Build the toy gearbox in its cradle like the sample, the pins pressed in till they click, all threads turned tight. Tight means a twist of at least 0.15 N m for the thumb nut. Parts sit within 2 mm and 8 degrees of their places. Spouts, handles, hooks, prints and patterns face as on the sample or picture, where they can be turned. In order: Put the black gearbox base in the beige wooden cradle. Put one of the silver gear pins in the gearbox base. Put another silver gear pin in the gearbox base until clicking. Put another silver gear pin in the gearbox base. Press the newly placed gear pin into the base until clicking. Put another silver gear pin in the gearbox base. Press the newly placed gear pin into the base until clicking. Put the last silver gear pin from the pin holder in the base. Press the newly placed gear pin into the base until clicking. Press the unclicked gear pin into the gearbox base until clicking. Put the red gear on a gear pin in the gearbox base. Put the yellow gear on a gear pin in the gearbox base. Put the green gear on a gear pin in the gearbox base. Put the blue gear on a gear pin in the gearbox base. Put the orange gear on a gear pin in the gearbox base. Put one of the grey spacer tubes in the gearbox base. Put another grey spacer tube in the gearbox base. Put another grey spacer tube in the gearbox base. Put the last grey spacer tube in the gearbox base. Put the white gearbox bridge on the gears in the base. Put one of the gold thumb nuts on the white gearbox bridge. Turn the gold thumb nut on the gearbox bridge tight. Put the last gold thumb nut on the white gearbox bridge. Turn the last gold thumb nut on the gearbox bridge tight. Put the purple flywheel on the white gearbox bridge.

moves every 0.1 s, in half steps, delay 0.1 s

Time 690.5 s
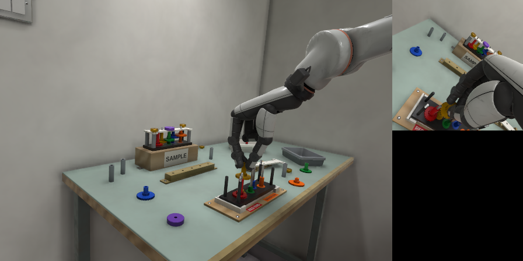C509 R535539386495600505427493568000t521556677i534577678m509578678r486559587l469557578e636456291

R502510501
R502510501
R500510500
R501510498
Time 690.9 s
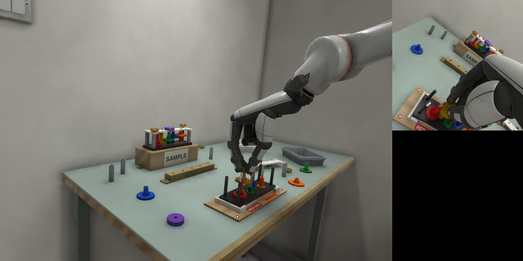C509 R535542386495600505427493568000t521556677i534577678m509578678r486559587l469557578e635456291

R503510499
R502508501
R502510501500502500500
R500510500
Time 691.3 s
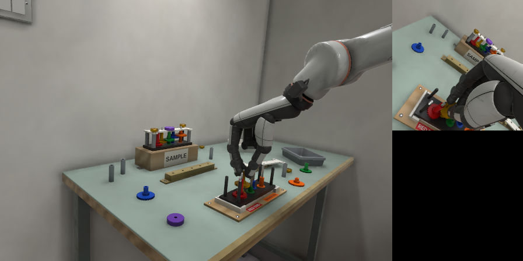C509 R535544386495600505427493568000t521556677i534577678m509578678r486559587l469557578e635456291

R501510498
R503510499
R502508501
hold
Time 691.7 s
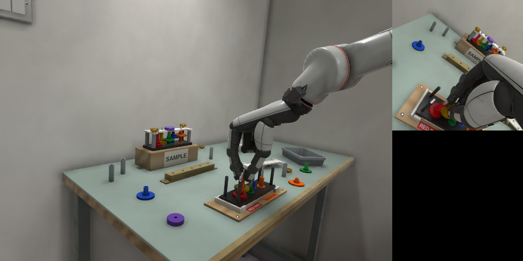C509 R535546386495600505427493568000t521556677i534577678m509578678r486559587l469557578e635456292

hold
Rr500500499
Rt500501499i500501500m500500499r500499501l501500501
Rt500495499i500506500m500506500r500498504l500500502
Rt500491499i501510500m500509500r500499507l500500504
Rt500491500i500509500m500509500l500500502
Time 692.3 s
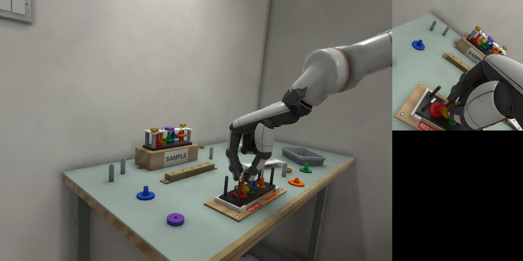C509 R535547386495600505427493569006t521553676i534580678m509581678r486557589l469557580e635456292

Rm500505500r500500503l500500502
Ri499501500m500501500l500499502
hold
R501496498
R501482498l501499501
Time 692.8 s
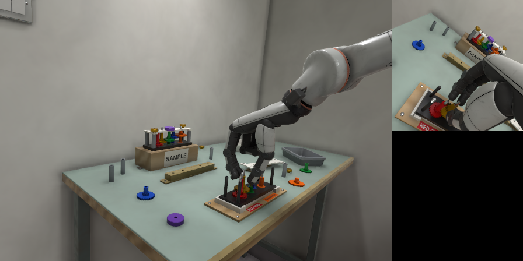C509 R535547386495600505427493569020t521546677i534587678m509587678r486557594l469556583e634456292

R502464501
R504444502l501500501
R505436503
R514442512
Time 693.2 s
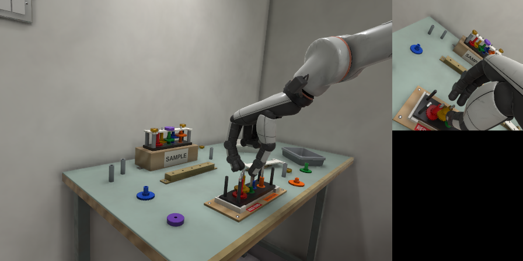C509 R535540386495600505428493569020t521546677i533587678m509587678r486557594l470555584e636456291

R528460525
R547480545
R564496560
R573506569
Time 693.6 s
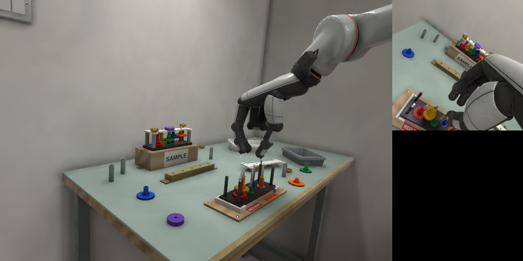C509 R541531392495600505428493569020t521546677i533587678m509587678r486557594l470556585e635456289

R577508571
R578506572502500501500
R577508571
R578508572
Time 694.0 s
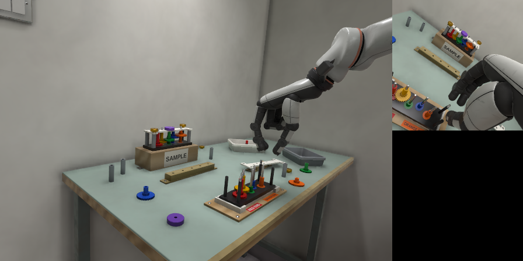C509 R557533407494600504427493568020t521546677i533587678m509587678r486557594l470556585e630455292

R577508571501500498500
R577506571
R577508571
R577508571
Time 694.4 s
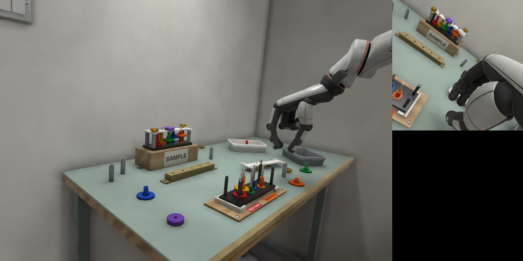C509 R574534424494600504427493568020t521546677i533587678m509587678r486557594l470556585e625455302

R575506570
R577506571
R576508568
R574506567
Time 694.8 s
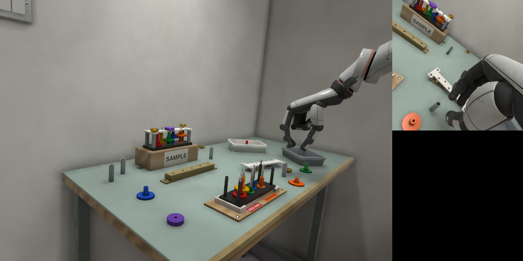C509 R590536440494600504427493568020t521546677i533587678m509587678r486557594l470556585e625456316

R566506561
R554512549
R541520535
R523522518
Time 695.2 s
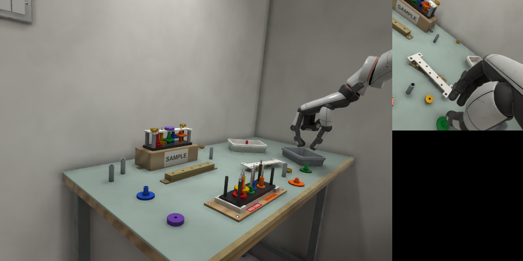C509 R605538453494600504427493568020t521546677i533587678m509587678r486557594l470556585e628459330

R508522506503500499500
hold
R501504498
hold
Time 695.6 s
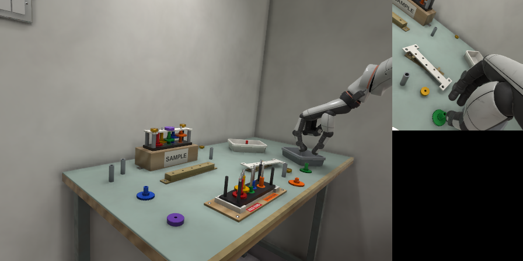C509 R608543456495600504427493568020t521546677i533587678m509587678r486557594l470556585e629460333

hold
hold
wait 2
R499496497
hold
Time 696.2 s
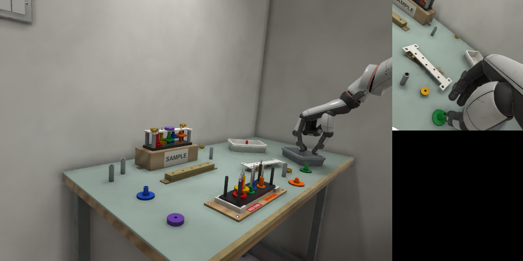C509 R608543456495600505427493568020t521546677i533587678m509587678r486557594l470556585e629460333

R499498497
hold
hold
R504514497
R506532496
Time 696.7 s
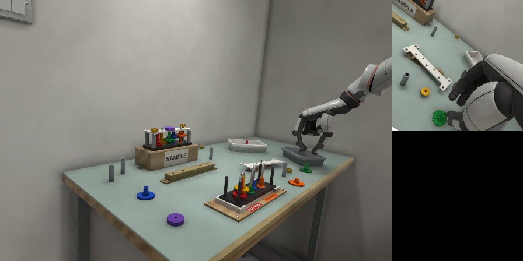C509 R607543456495600505427493568020t521546677i533587678m509587678r486557594l470556585e628460333

R507544495
R504542495
R504538497
R501528498
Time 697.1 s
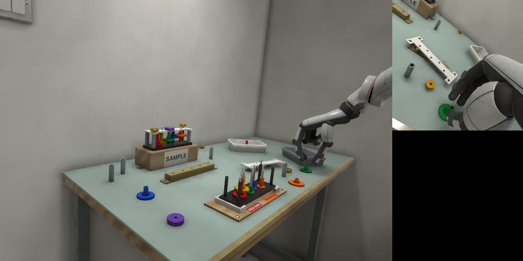C509 R608552455495600505427493568020t521546677i533587678m509587678r486557594l470556585e629461334

R501514498
hold
R501498498
hold
Rt500503500i500498500m500498500
Rt500505500i500496500m500496500
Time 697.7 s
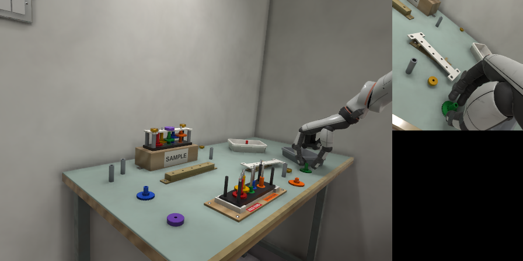C509 R609556455495600505427493568020t521546677i533587678m509587678r486557594l470556585e629461336

Rt500505500i500495500m500496500
Rt500505500i500495500m500495500
Rt500504500i500495500m500495500
Rt500504500i500495500m500495500
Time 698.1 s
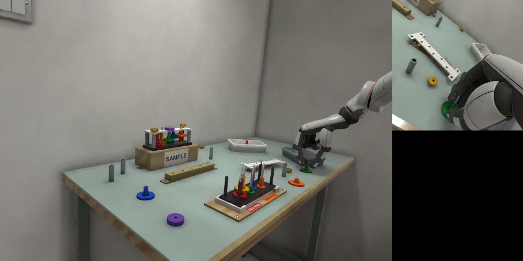C509 R609556455495600505427493568009t521551677i533582678m509582678r486557594l470556585e629461336

Rt500504500i500495500m500495500
Rt500499500i500495500m500501500
Rt500503499i500499499m500499499l500500499
Rt500504498r500501496l500500497
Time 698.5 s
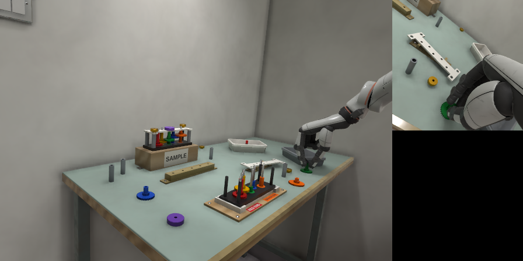C509 R609556455495600505427493568002t521554677i534576678m509578678r486557594l470556585e629461336

R501496498t500505498i499500499m500497499r500500496l500500496
R499480497t500504499r500500496
R497462496i499498500r499501496l500501497
R487448485
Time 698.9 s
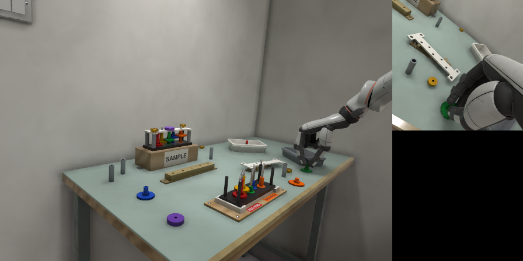C509 R608554455495600505427493568001t521555676i533577678m509578678r486557590l470556581e629461335

R476444472l501501498
R455452456500502500500
R438466441
R430476430498502499500
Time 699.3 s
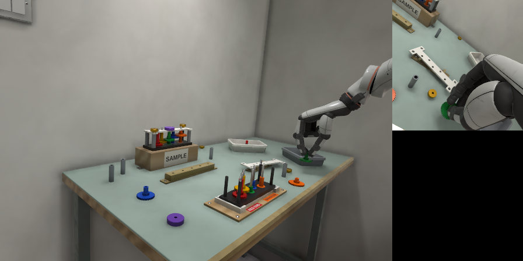C509 R603544450495600505428493569001t521555676i533576678m509578678r486558587l470557579e627458327

R429476427498502499500
R427478426499504502500
R427478426
R427478426500502500500
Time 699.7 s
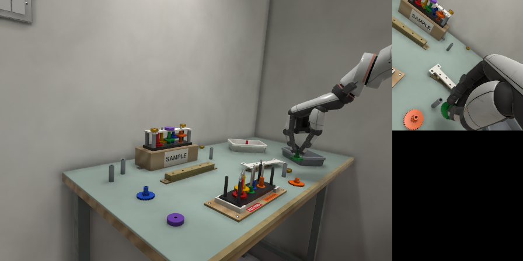C509 R587539435495600505429493570001t521555676i533576678m509578678r486558587l470557578e625455310

R426478428498502499500
R426478428497502501500
R428478429499502502500
R427478426499502502500
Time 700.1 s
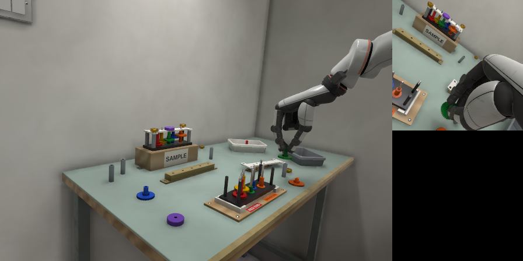C509 R571534419496600506431493572001t521555676i533576678m509578678r486558587l470557578e627455296

R428478429
R428478429497502501500
R430480430
R437482438499502502500
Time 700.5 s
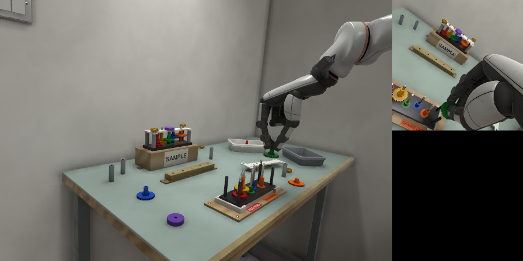C509 R555529403496600506432493573001t521555676i533576678m509578678r486558587l470557578e633456288

R444488446499502502500
R461506461
R475524474
R488530488
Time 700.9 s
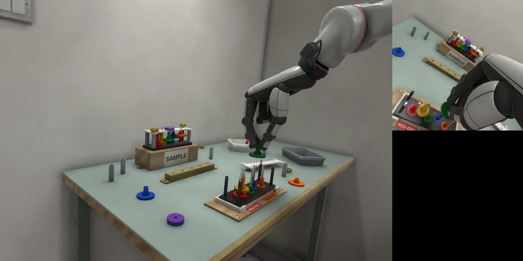C509 R543528391496600506433493574001t521555676i533576678m509578678r486558587l470557578e638457287

R497528496499502502500
R501516498
hold
hold
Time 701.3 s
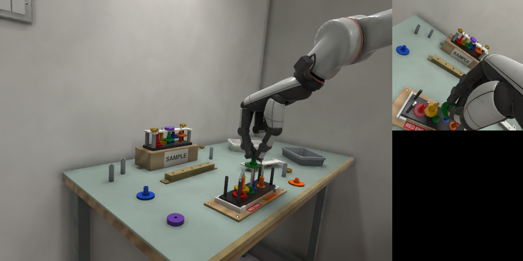C509 R541533389495600506434493575001t521555676i533576678m509578678r486558587l470557578e638457287

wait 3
R502500501
hold
R502500501
hold
R502498501
hold
hold
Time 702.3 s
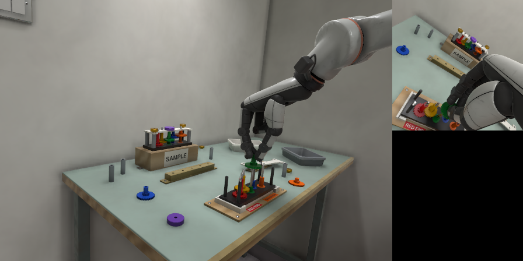C509 R541533390495600506434493575001t521555676i533576678m509578678r486558587l470557578e638457287

R503502499502500501500
hold
R502502496504500502500
R501502498
R503504499502500501500
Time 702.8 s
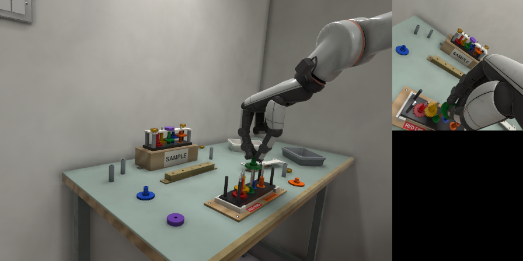C509 R541534389494600507434491575001t521555676i533576678m509578678r486558587l470557578e639457287

R504506502502500501500
R502508501
R501508503
R502508501
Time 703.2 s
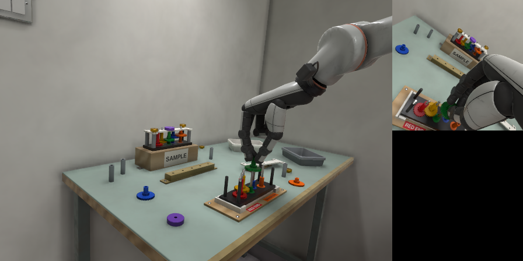C509 R541535389494599508434490574001t521555676i533576678m509578678r486558587l470557578e639457286

R502508501
R503510499
R503512499
R500510500
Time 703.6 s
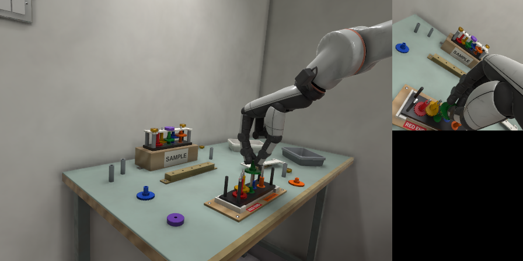C509 R541537390494599508434490574001t521555676i533576678m509578678r486558587l470557578e638457287

R500510500
R502510501
R503510499
R503510499
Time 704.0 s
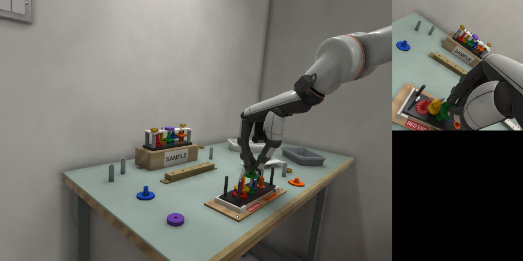C509 R541540390494599508434490574001t521555676i533576678m509578678r486558587l470557578e638457287

R502512501
R502512501
R503510499
R501510498
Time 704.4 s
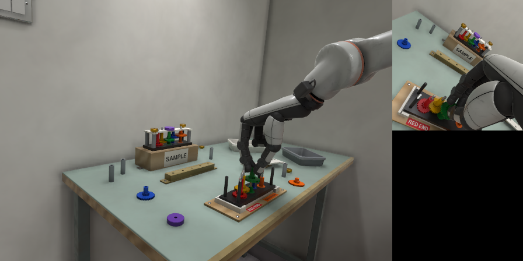C509 R541543390494599508434490574001t521555676i533576678m509578678r486558587l470557578e638457288

R500510500
R502510501
R503510499
R503512499
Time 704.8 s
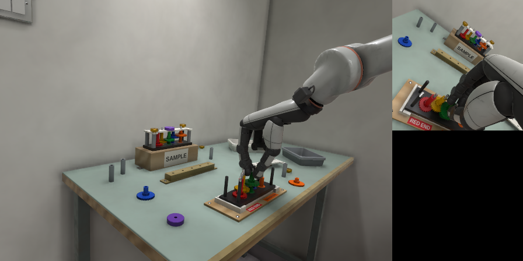C509 R541545390494599508434490574001t521555676i533576678m509578678r486558587l470557578e637457288

R502508501
hold
hold
hold
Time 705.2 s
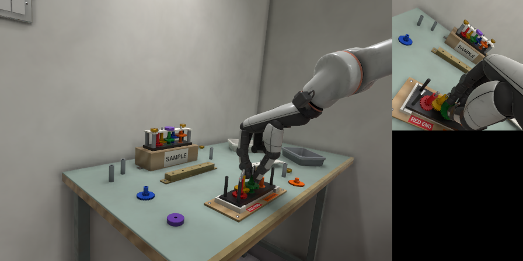C509 R541547390494599508434490574001t521555676i533576678m509578678r486558587l470557578e637456288

hold
hold
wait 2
Rt499502500
Rt500501500i500499500m500499500
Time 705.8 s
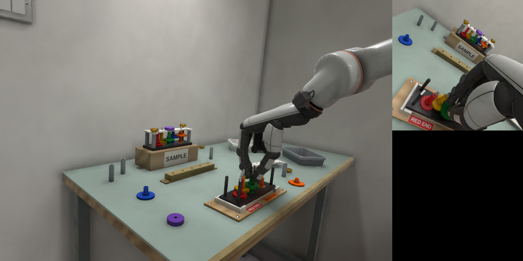C509 R541546390494599508434490574001t521555676i533576678m509578678r486558587l470557578e637456288

Rt500499500i500501500m500501500l500500501
Rt500499500i500502500m500502500l500500501
Rt500498500i500503500m500503500l501500500
Rt500497500i500503500m500503500l501500499
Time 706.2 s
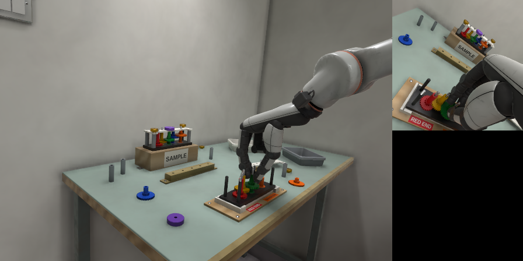C509 R541547390494599508434490574004t521553677i533578678m509579678r486558587l469557579e637456288

Rt500493500i500509500m500507500r500500502l501499501
Rr500500503l500500502
Rr500498504l501498504
Rr500500503
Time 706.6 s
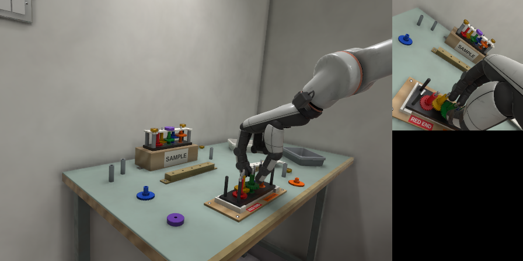C509 R541547390494599508434490574018t521547677i533586678m509586678r486558589l469557580e637456288

R501492498r500500503l500500503
R501478498r500500503l500500502
R500460500
R500446500
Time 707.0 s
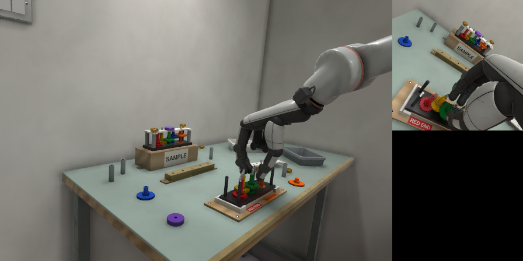C509 R541544389494599508434489574019t521546677i533587678m509587678r486557593l469555584e638457288

R494442499
R479452498
R462468497
R436492495498498499500
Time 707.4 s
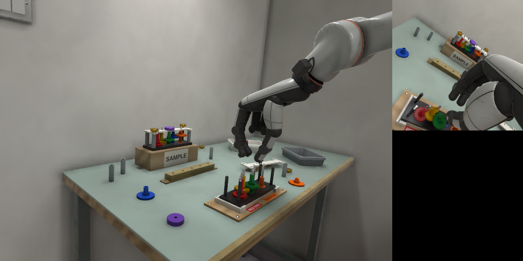C509 R538533389494599509434489575019t521546677i533587678m509587678r486557594l470555584e639457287

R416508494
R406516492498500499500
R402516490
R400516491
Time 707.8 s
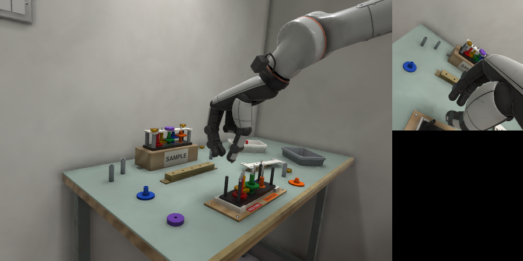C509 R519534387495600507434492574019t521546677i533587678m509587678r486557594l470555584e631455298

R402516492499498502500
R400516491
R402516492499500502500
R404514491499500502500
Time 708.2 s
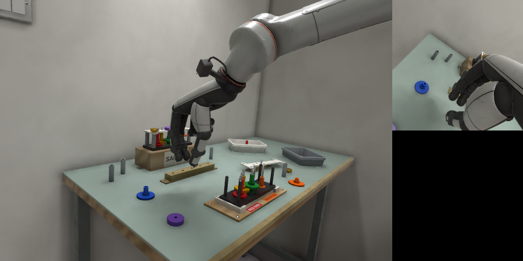C509 R497538385496600506433493574019t521546677i533587678m509587678r486557594l470555584e616455308

R413514491
R430514493
R449514495
R470516498
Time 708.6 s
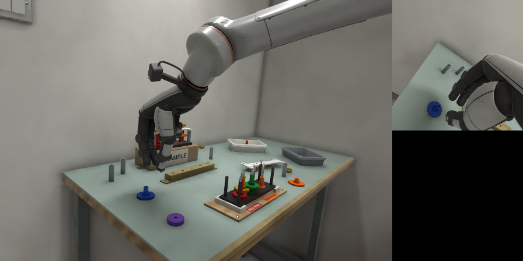C509 R479542383497600506433494574019t521546677i533587678m509587678r486557594l470555584e601459314

R487516498
R498510499499500502500
hold
hold
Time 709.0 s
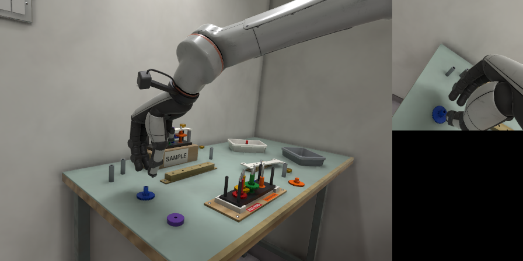C509 R476545383496600505433493574019t521546677i533587678m509587678r486557594l470555584e597460316

hold
R501514498
R501530498
R501542498
